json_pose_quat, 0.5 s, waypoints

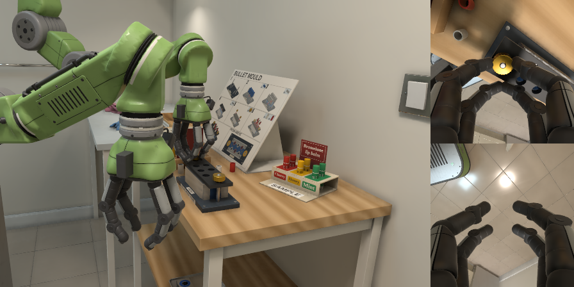R 494 -275 74, 0 0 -100, 98 -21 0, 28, tips 18 -22 147, 18 22 147, -18 22 147, -18 -22 147. L 495 109 77, 0 0 -100, 88 -48 1, 20, tips 20 18 146, 18 -18 146, -18 -5 145, -18 5 145. Base. Camera 649 -741 346, -11 96 -26, 99 12 4
{"right": {"position": [0.494, -0.275, 0.074], "rotation": [0.000, 0.778, 0.628, -0.001], "gripper": 0.028, "thumb": [0.018, -0.022, 0.147], "index": [0.018, 0.022, 0.147], "middle": [-0.018, 0.022, 0.147], "ring": [-0.018, -0.022, 0.147]}, "left": {"position": [0.495, 0.109, 0.077], "rotation": [0.003, 0.859, 0.511, 0.000], "gripper": 0.020, "thumb": [0.020, 0.018, 0.146], "index": [0.018, -0.018, 0.146], "middle": [-0.018, -0.005, 0.145], "ring": [-0.018, 0.005, 0.145]}, "base": [0.000, 0.000, 0.000]}

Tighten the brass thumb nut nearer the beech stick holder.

{"right": {"position": [0.495, -0.275, 0.074], "index": [0.018, 0.022, 0.146]}, "left": {"position": [0.494, 0.111, 0.078], "rotation": [-0.002, 0.882, 0.472, 0.003], "gripper": 0.003, "thumb": [0.018, -0.007, 0.133], "index": [0.022, 0.020, 0.124], "middle": [-0.018, 0.030, 0.121], "ring": [-0.018, -0.029, 0.121]}}
